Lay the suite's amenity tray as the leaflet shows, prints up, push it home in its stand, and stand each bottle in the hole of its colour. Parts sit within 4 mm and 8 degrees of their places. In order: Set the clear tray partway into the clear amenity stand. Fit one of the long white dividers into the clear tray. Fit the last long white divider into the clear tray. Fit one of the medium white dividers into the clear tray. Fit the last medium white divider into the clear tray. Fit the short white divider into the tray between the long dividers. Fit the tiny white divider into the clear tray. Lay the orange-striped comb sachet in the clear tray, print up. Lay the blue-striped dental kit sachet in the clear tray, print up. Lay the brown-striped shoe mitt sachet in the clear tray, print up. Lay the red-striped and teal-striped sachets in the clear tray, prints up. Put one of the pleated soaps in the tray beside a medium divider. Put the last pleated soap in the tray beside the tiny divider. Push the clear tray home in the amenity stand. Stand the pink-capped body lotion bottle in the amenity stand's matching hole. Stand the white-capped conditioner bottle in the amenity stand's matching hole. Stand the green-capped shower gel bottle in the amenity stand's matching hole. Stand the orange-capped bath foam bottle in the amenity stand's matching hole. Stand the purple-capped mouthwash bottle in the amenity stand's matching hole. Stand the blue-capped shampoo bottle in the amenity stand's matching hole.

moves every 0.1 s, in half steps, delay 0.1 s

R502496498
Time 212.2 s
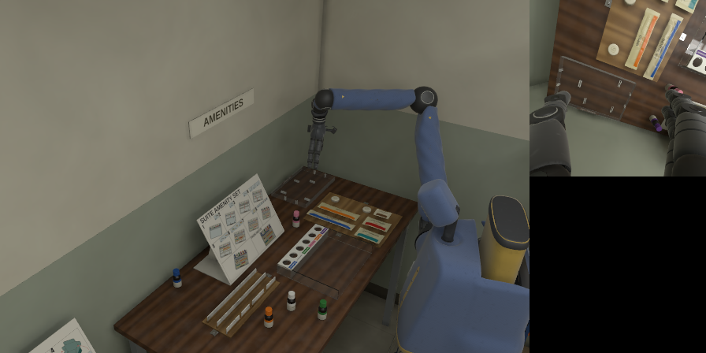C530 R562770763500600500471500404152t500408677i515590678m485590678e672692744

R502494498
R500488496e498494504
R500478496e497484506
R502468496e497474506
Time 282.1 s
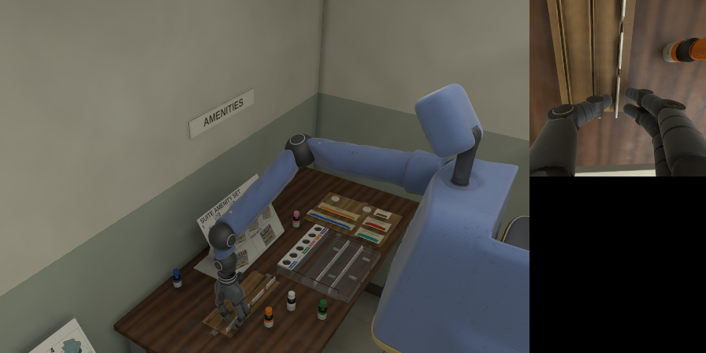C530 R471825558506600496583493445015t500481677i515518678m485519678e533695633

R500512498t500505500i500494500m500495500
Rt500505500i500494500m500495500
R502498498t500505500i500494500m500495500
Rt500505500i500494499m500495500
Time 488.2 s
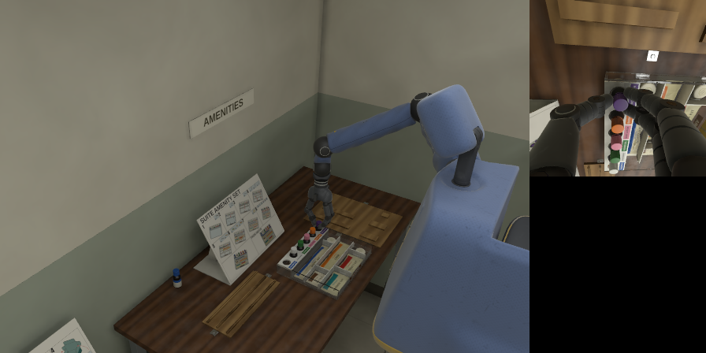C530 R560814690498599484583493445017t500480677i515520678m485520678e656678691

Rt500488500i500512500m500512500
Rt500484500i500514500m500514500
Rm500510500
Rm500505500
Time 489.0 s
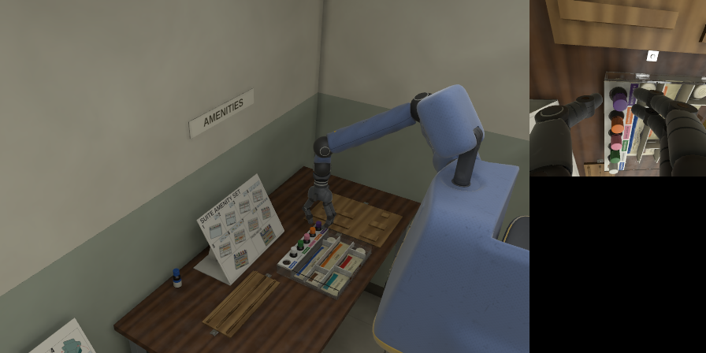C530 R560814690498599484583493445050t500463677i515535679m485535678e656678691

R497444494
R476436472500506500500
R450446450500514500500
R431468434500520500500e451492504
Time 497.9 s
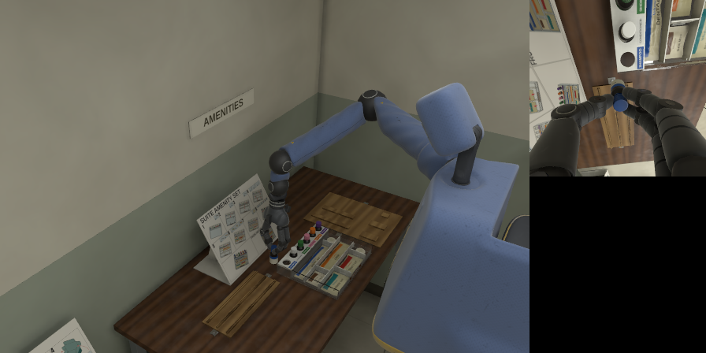C530 R514798630495599485577494436012t500483677i515517678m485519677e608673685

R556506525500480498500
R533514513502488498500
R514510503
R502502498500498498500
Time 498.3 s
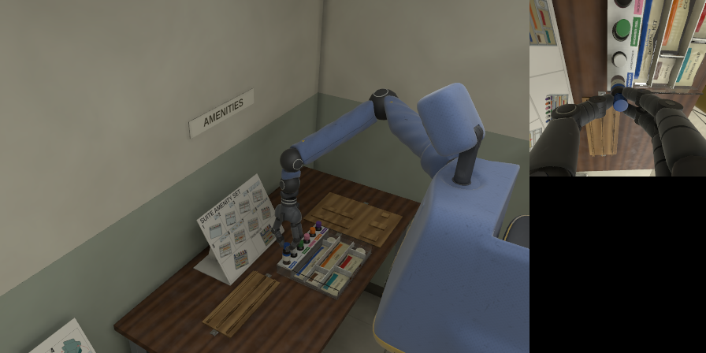C530 R522800634497599485583494444012t500483677i515517678m485519677e615673687

R500496498500500498500
hold
R502498498
R502508498
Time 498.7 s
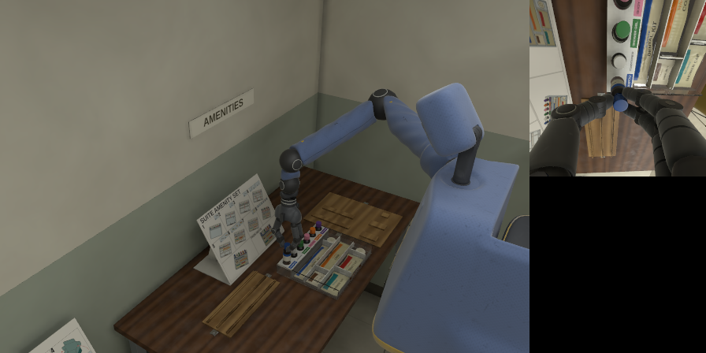C530 R522800634498599485583493444012t500483677i515517678m485519677e614673687

R502518500
R502526500
R500530500
R500536498e492518499
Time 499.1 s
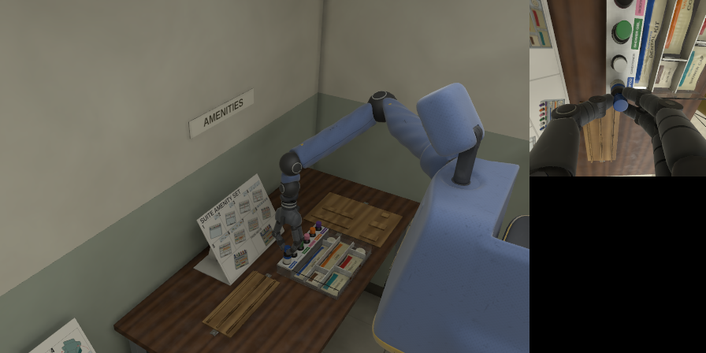C530 R522806635498599485583493445012t500483677i515517678m485519677e614676687

R502542496
R502536496
R502526496
R500510498
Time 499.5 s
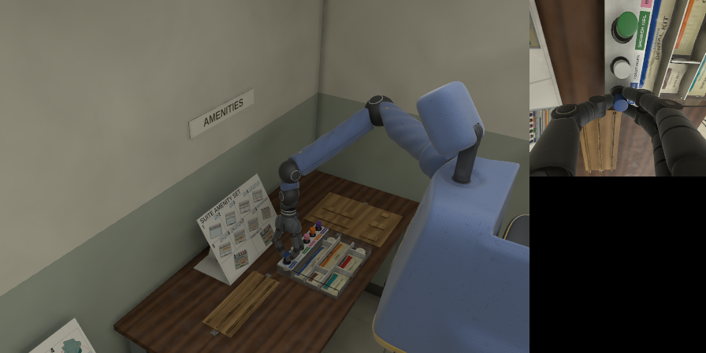C530 R522814635498599485583493445012t500483677i515517678m485519677e612679687

hold
hold
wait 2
Rt500507498i500493498m500495499
Rt500503499i500498499m500498499
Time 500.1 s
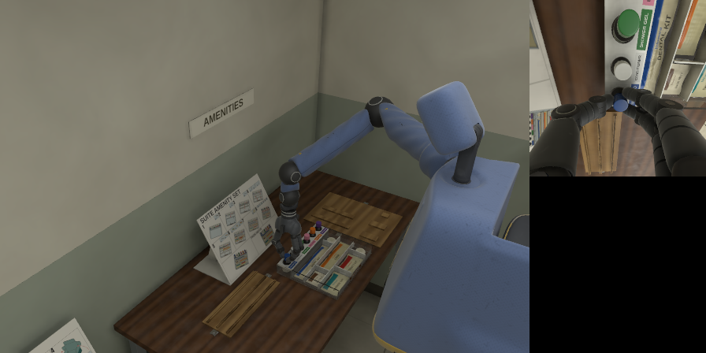C530 R522815635498599485583493445012t500483677i515517678m485519677e612680687

Rt500499500i500501500m500501500
Rt500498500i500502500m500502500
Rt500497500i500503500m500503500
Rt500496500i500504500m500504500
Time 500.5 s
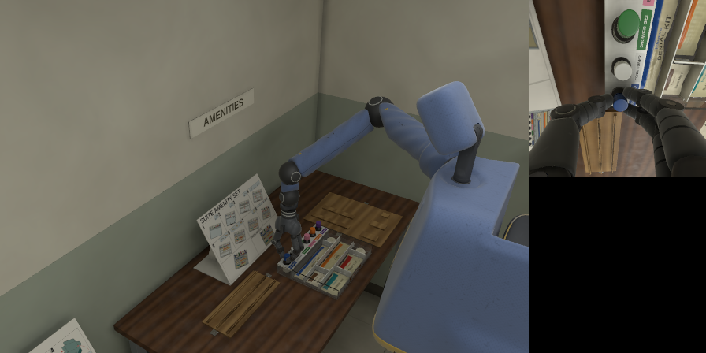C530 R522814635498599485583493444017t500481677i515519679m485521678e612680687

Rt500488499i500512499m500512500
Rt500481499i500519499m500520500
Rt500475500i500524500m500525501
Rt500474500i500526500m500527500
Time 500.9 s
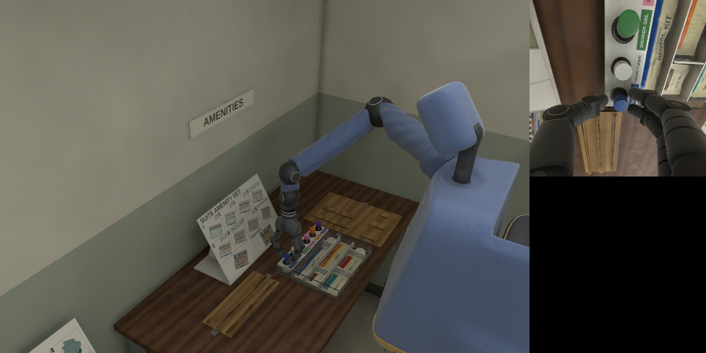C530 R522814635498599485583493444047t500465676i515533678m485536678e612680687

Rt500473500i500527500m500527500
Rt500481500i500520500
Rm500508500
hold
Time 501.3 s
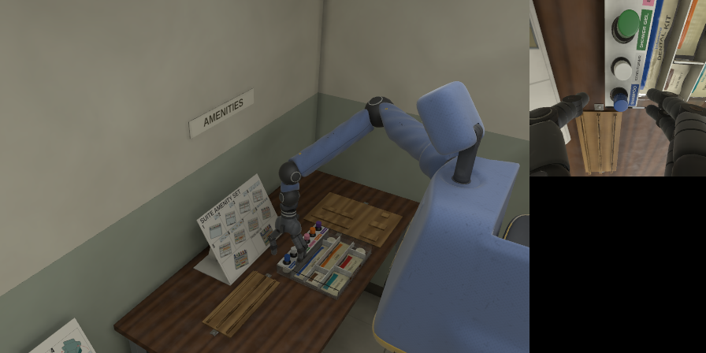C530 R522814635498599485583493444106t500435677i515563679m485565678e612680687

hold
hold
R500492496
R500470496
R502444498
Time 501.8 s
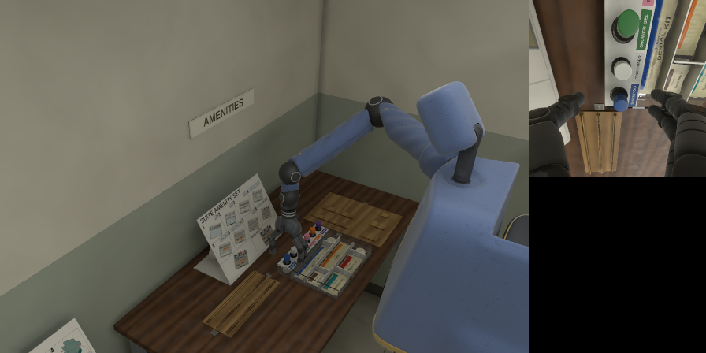C530 R522814635498599485583493444109t500434677i515565678m485566678e612679687

R512418499
R530408501502500498500e538448507
R556418507506500499500e555452509
R581438511508498497500
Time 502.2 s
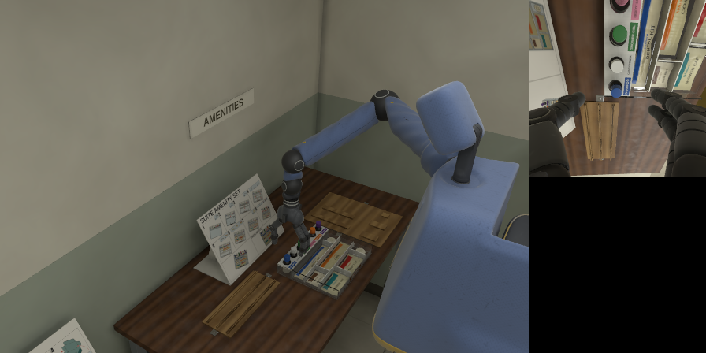C530 R527797635498599487583494444109t500433677i515565678m485565679e621670688

R597454512508500497500
R599458513508500497500
R601458513510500497500
R599460515510500497500e590484500
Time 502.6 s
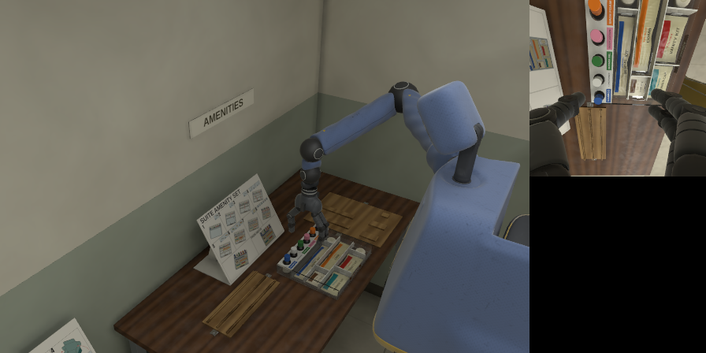C530 R544788638498600492583497444109t500433677i515565678m485565679e636666690

R589464512508500497500
R578468509506498497500
R560474507506498497500
R542484504504500496500
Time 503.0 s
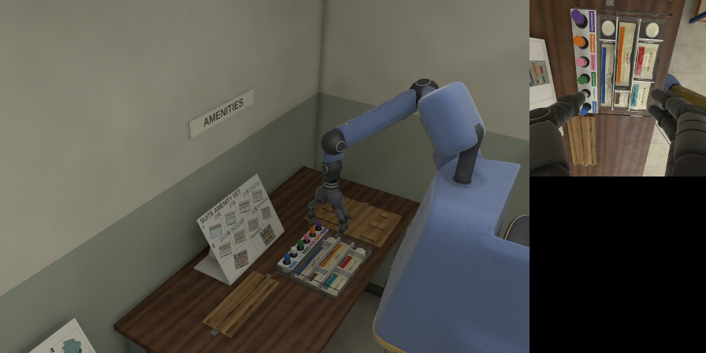C530 R565780642499600499583500445109t500433677i515565678m485565679e657664690

R520492500
hold
hold
hold
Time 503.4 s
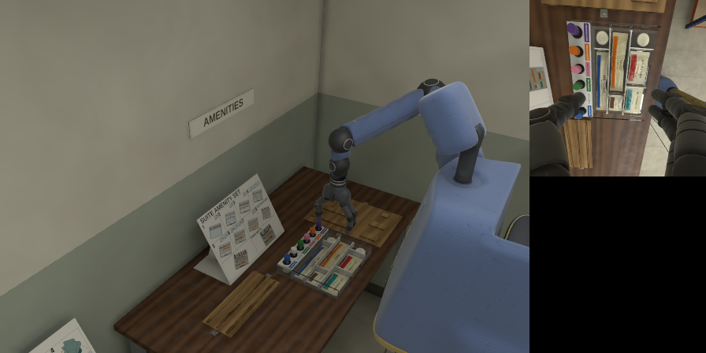C530 R569779643500600500583500444109t500433677i515565678m485565679e659664690

hold
hold
hold
hold
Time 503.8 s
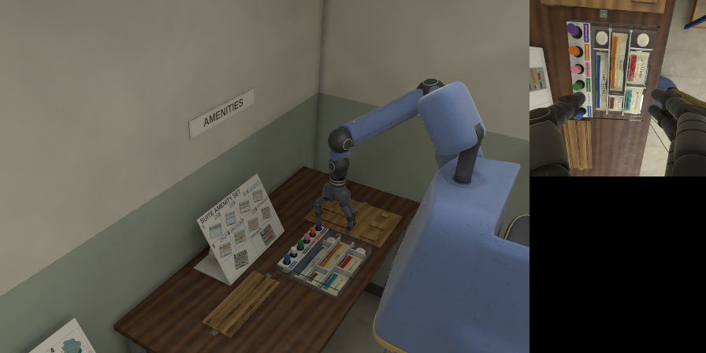C530 R569779643500600500583500444109t500433677i515565678m485565679e659664690

hold
hold
hold
hold
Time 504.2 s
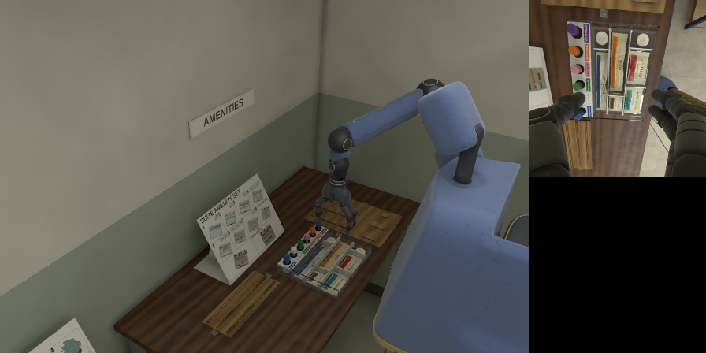C530 R569779643500600500583500444109t500433677i515565678m485565679e659664690

done
